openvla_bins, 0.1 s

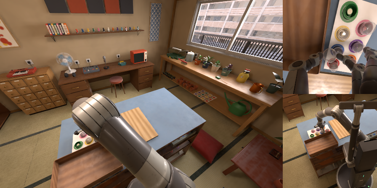R -354 330 791, 0 79 62, -58 -51 64, 41, tips 0 -33 176, 30 108 169, 0 31 178, -30 107 170. Base. Camera 854, 0 -79 -61

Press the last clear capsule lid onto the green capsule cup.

109 130 125 128 121 124 43 128 128 128 128 128 128 128 128 128 128 128 128 128 128 128
